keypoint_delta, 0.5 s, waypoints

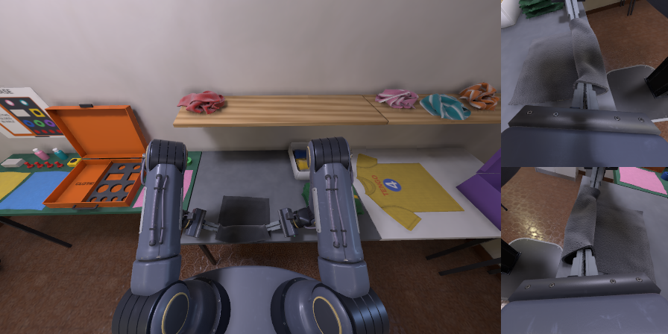R 81 739 297, -80 60 -1, -19 -23 95, 4. L -153 740 297, 80 60 0, -18 24 -96, 4. Base. Head 0 48. Camera 774, 0 74 67, 100 0 0

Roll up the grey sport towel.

R500501498502503506504506497 L493500500495508487499504510 B500500500 E501500
